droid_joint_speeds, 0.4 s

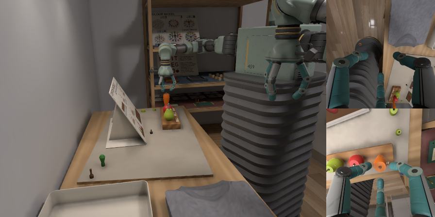R joints 97 110 -100 114 -127 105 -52, 228 -582 984, 1 0 -100, -92 -39 0, 47, tips 0 -32 146, 27 16 146, -27 16 146. L joints 96 58 -69 131 -121 136 36, 346 260 1141, 0 0 -100, 98 17 0, 66, tips 0 41 146, 36 -21 146, -35 -20 146. Torso joints 428. Base. Camera 948 644 1306, -47 -83 -30, -87 50 -3

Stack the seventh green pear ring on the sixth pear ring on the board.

[-0.01, -0.04, -0.11, -0.20, 0.06, -0.17, -0.13, 0.67, 0.000, 0.000, 0.000, 0.000, 0.000, 0.000, 0.000, 0.000, 0.000, 0.00, 0.00, 0.00, 0.00, 0.00, 0.00, 0.00, 0.54, 0.000, 0.000, 0.000, 0.000, 0.000, 0.000, 0.000, 0.000, 0.000, 0.000, 0.000, 0.000, 0.000]
